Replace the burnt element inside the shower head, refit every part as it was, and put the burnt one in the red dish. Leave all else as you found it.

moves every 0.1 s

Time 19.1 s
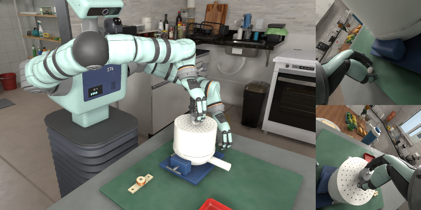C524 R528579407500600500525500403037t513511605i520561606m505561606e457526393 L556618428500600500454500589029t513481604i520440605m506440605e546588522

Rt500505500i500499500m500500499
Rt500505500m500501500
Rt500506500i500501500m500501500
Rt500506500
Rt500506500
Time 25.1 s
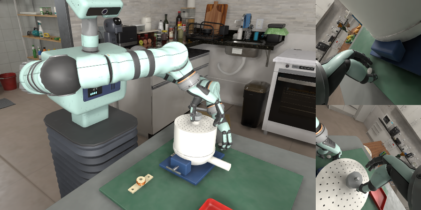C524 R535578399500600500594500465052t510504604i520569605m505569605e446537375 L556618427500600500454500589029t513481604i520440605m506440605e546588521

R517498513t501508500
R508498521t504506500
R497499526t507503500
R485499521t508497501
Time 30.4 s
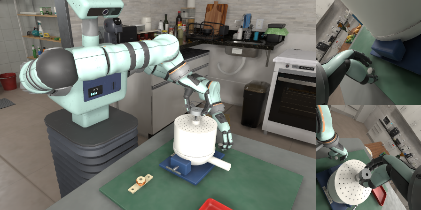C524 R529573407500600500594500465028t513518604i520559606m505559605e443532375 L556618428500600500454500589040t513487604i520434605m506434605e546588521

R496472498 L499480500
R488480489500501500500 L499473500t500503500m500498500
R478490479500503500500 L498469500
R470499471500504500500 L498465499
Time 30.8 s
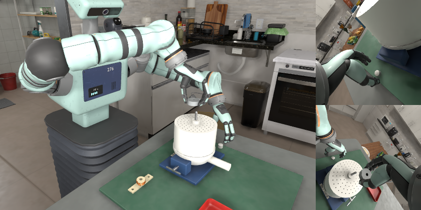C524 R524565402500600500593500463028t513518604i520559606m505559605e437528373 L556608428500600500454500589051t513493604i520429605m506429605e548582520

R465504466500504500500 L498462499
R464506464500505500500 L498461500
R464506465500505501500 L499461501
R464506465500504501500 L497462499
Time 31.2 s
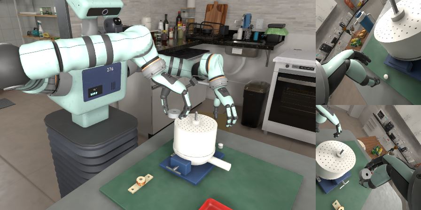C524 R508568386500600500590500457028t513518604i520559606m505559605e420529364 L556591428500600500454500589052t513493604i520429605m506429605e550572518

R465506465500505500500 L495464498
R465507465500505500500 L492466495500501500500
R465510466500505501500 L489469493500503500500e500486484
R468518469500505501500 L487474491500505500500
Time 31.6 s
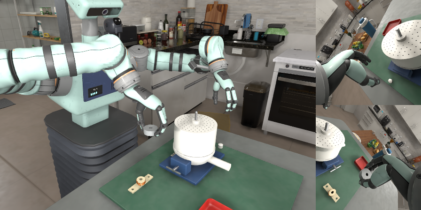C524 R493572371501600500587500450028t513518604i520559606m505559605e401533360 L553576425500600500456500590052t513493604i520429605m506429605e551563514

R472527473500504501500 L485478490500507500500
R480536481499503501500 L483482488500510500500
R487543489 L482487487500512500500
R494546495500500500500 L480492487500512500500
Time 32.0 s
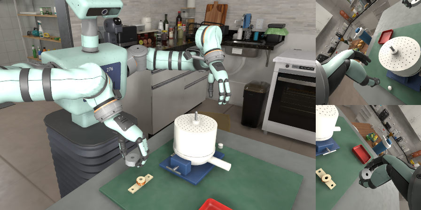C524 R483588361500600500584500446028t513518604i520559606m505559605e390539359 L545569420500600500469500595052t513493604i520429605m506429605e550559506

R498547499 L478495486500512500500
R499545501 L478496484499512500500
R499542501 L477498484499512500500
R500534502 L478499486500511500500
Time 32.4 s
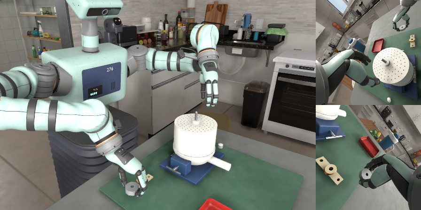C524 R483609361500600500585500447028t513518604i520559606m505559605e392548357 L536568412501600500488500599052t513493604i520429605m506429605e548559498

R500525502 L480499487500510500500
R499517501 L484499490500508501500
R499511501 L488499493500506501500
R500505502 L494499497499503500500
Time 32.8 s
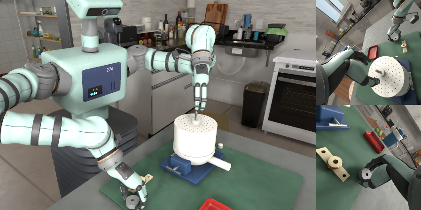C524 R483618361500600500584500446028t513518604i520559606m505559605e393553357 L528568407500600501501499600052t513493604i520429605m506429605e546559492

hold
R500499502 L500498502
hold
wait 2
L500499502
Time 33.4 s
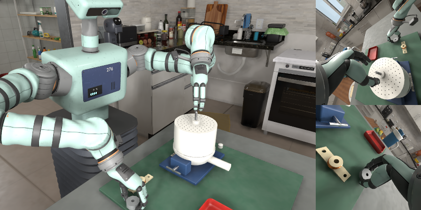C524 R483618361500600500584500446028t513518604i520559606m505559605e393553357 L528568407500600500501500600052t513493604i520429605m506429605e546560492

L501499503
hold
hold
hold
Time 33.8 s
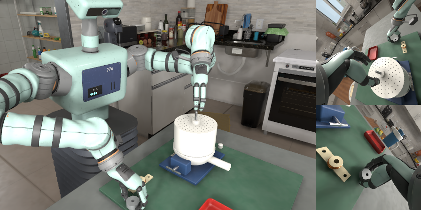C524 R483618361500600500584500446028t513518604i520559606m505559605e393553357 L528568407500600500501500600052t513493604i520429605m506429605e546560492

Rt500507499i500497499m500497499 L500509501t500494500i500505500m500505500e499510499
R500499501500501500500t500501500i500499500m500499500 L500519501e498520499
Rt500499500i500501500m500501500 L500523501t500494500i500505500m500505500e499519502
R500498501500499500500t500499500i500502500m500502500 L500523502t500495500i500505500m500505500e499517503
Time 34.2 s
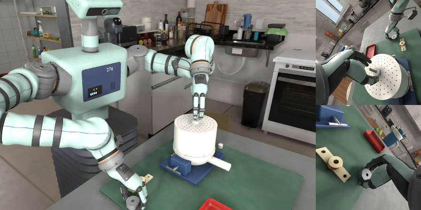C524 R483619361500600500584500446031t512516604i520559605m505560605e393553357 L529577407500600500501500600040t513487604i520434605m506434605e546566493

R499497501t500498500i500503500m500503500 L500518502i500505500m500505500
R499496501t500498500i500503500m500503500 L499511501t500496500i500505500m500505500
Rt500493500i500508500m500508500 L499505501t500497500i500505500m500505500
Rt500494500 Lt500496500i500505500m500505500
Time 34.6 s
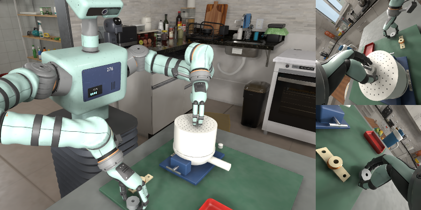C524 R483618361500600500585500447041t512512605i520566606m505566605e393553357 L529581407500600500501500600030t513483604i520440605m506440605e546570494

Lt500496500i500505500m500505500
Lt500496500i500505500m500505500
Lt500496500i500505500m500505500
Lt500496500i500501500m500505500
Lt500498500m500501500
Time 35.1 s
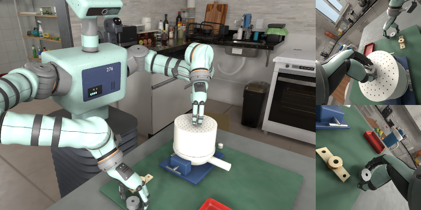C524 R483618361500600500585500447047t512509604i520569606m505569605e393553357 L529582407500600500501500600020t513478604i520446605m506446605e546570494

Lt500496499i499503499m500502499
Lt500491498i499505499m500504498
Lt501490498i499506499m499505498
Lt501493498i499504499
Lt501492498i499505498
R501498502 Lt501493499i499504499m500504499
R501498503
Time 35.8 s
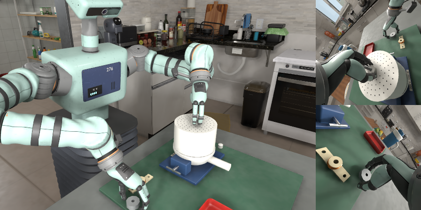C524 R483618361500600500585500447047t512509604i520569606m505569605e393553357 L529582407500600500501500600019t513478604i520446605m505447605e546570494

hold
hold
Lt500492498i500505499m500504498
Lt500493498
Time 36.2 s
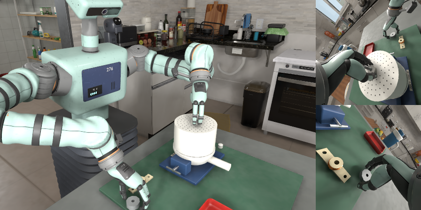C524 R483618361500600500585500447047t512509604i520569606m505569605e393553357 L529581407500600500501500600019t513478605i520446606m505447605e546570494

Rt501498500i500503500m500503500 L499494502
L499484502m500503499
R499493501m500502500 L500473502
R499483502t500499500 L499465502
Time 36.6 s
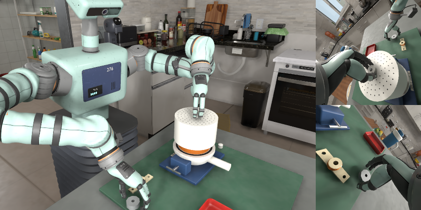C524 R483617361500600500585500447051t513508605i520571606m505572605e393552357 L529576407500600500501500600019t513478604i520446606m505447605e546565493

R500473502 L499462502
R500467501 L500462502t501491498i499505498m500504498
R500463501 L500462501t501490497i499506498m500505498
R500460502 L499462501t501489497e495477490
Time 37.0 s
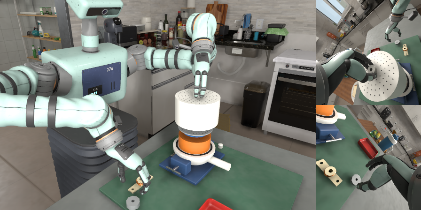C524 R483601361500600500585500447051t513507605i520571606m505572605e391546358 L529557407500600500501500600018t513478604i520446605m505447605e545553491

R500458501 L499463501t501488497i499507498m500506498
R500458502 L499466501
R502459504 L508474501
R505460506 L524486499
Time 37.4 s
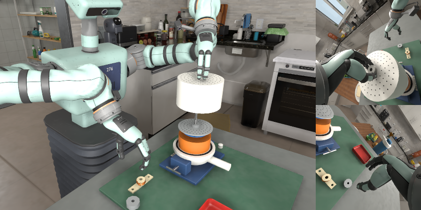C524 R484583362500600500585500447051t513507605i520572606m505572605e390539359 L531545406500600500501500600018t513478604i521447605m505447605e543544488

R510463511 L538497496
R515468517500501500500 L547505495
R520474521500502500500 L552509495
R523480524499503500500 L552510494
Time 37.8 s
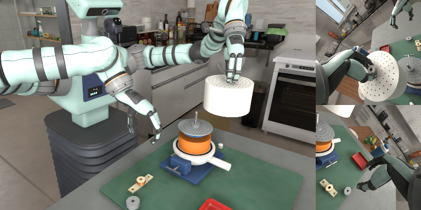C524 R492571369500600500583500445051t513507605i520572606m505572605e398533360 L553548403499600500501500600018t513478604i521447605m505447605e542545486

R524485527499503500500 L549514495
R525490529500503500500 L546520495
R527495530500503500500 L539529496
R527498530500502499500 L529540498
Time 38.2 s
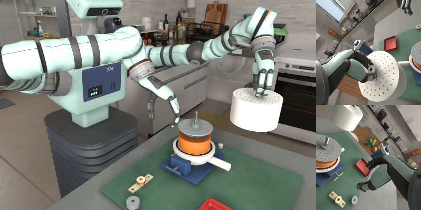C524 R504568382500600500581500441051t513507605i520572606m505572605e415529363 L571559400499600500501500600018t513478604i521447605m505447605e538544480

R527500530500502499500 L518547499
R528499530500502500500 L508550500
R527499530500503500500 L502551502
R526499530 L499549502
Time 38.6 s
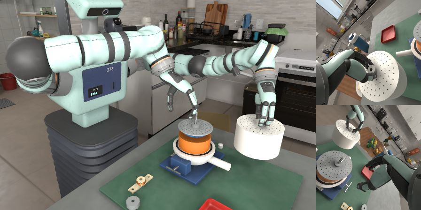C524 R516568395499600500578501438051t513507605i520572606m505572605e431527370 L576582400500600500501500600018t513478604i521447605m505447605e541558482

R525499528500502499500 L498542502
R523499525500502499500 L498532502
R519499522500502499500 L498523501
R515499518 L498516500
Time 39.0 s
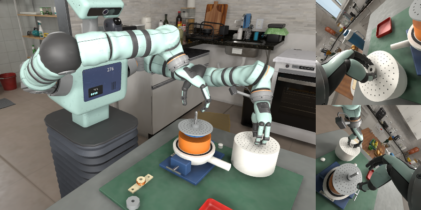C524 R527568405500600500576500436051t513507605i520572606m505572605e444525379 L576596400500600500501500600018t513478604i521447605m505447605e541568484

R509499511 L497509501
R503498504 L497502501
R499498501
L498498501
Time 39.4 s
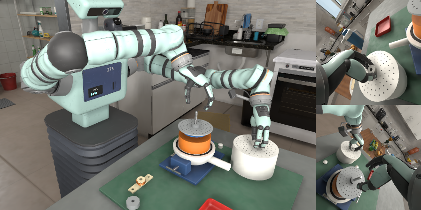C524 R529568407500600500577500436051t513507605i520572606m505572605e447525381 L575598400500600500501500600018t513478604i521447605m505447605e541570485

R498499500500501500500
hold
hold
hold
hold
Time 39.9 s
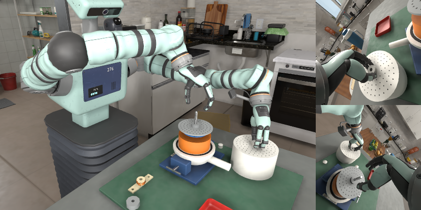C524 R529568407500600500576500435051t513507605i520572606m505572605e447525382 L576598400500600500501500600018t513478604i521447605m505447605e541570485

R497498499 L497497500
hold
hold
hold
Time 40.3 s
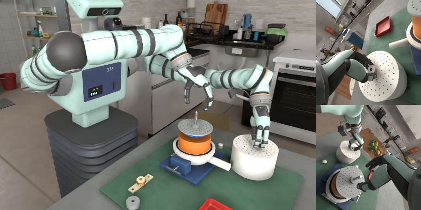C524 R528568407500600500576500435051t513507605i520572606m505572605e447525381 L575598400500600500501500600018t513478604i521447605m505447605e541570485

R499511501t500505500i500496500m500495500 L498498501t501494499i499504499m500503499
R499524501e505520494 L498498501500501500500t501500500i500501500m500501500
R499529500t500505500i500495500m500495500e505521494 Lt500501500i500499500m500499500
R499528500t500504500i500495500m500495500e503518495 L498497500500499500500t500501500i500498500m500498500
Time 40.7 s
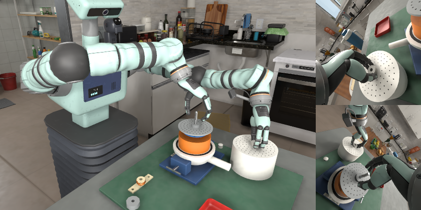C524 R529579407500600500576500435042t513512605i520567606m505566605e448531380 L575598400500600500502500600021t513480605i521446605m506447605e541570484

R498521500t500504500i500495500m500495500 L498496501t500501500i500497500m500497500
R498514501t500504500i500494500m500495500 L498496502t500502500i500497500m500497500
R498507501t500504500i500494500m500495500 Lt500506500i500493500m500492500
Rt500504500i500494500m500495500 Lt500504500
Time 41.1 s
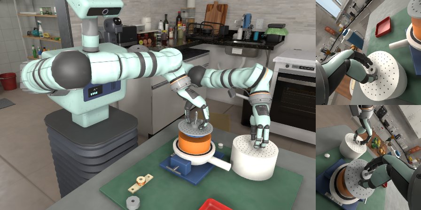C524 R528585407500600500576500435031t513517605i520560606m505560605e449535379 L575597400500600500501500600031t513483605i521440605m506440605e541569485

R499499500t500504500i500494500m500495500
Rt500504500i500494500m500495500 L498498500i499498500m500498500
Rt500505500i500494500m500495500
Rt500505500i500494500m500495500
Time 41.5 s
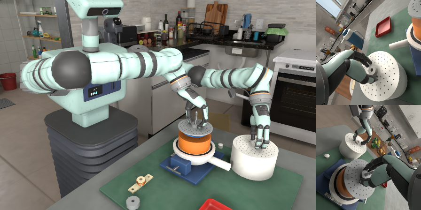C524 R529585407500600500576500435021t513521605i521554606m505554606e449535379 L575597400500600500501500600035t513485604i520437605m506437605e541569484

Rt500501500i499498500m500499500
Rt500505499i499496499m500498499
Rt500510497i499495498m500496498
Rt501514496i499493497m500494497
R498498500 Lt500502500i500497500m500497500
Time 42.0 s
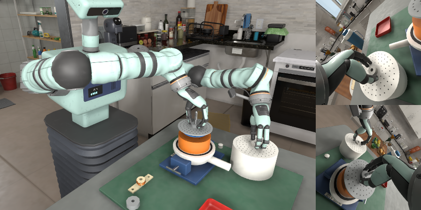C524 R529585407500600500576500435019t513522604i520553606m505553605e449535379 L575597400500600500501500600035t513485604i520437605m506437605e541569484

R498489500t501511497i499493498m500494498 Lt500508500i500492500m500492500
R499478501t500509498i499494499m500495498 Lt500508500i500492500m500492500
R498470501
R498465501
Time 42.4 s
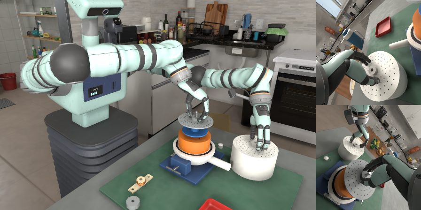C524 R529579407500600500576500435018t513522604i521552606m506554605e448530380 L575597400500600500501500600049t513491605i520430605m506430605e541569484

R499464500
R497467498
R492479487
R487492473t502510498 L498497501
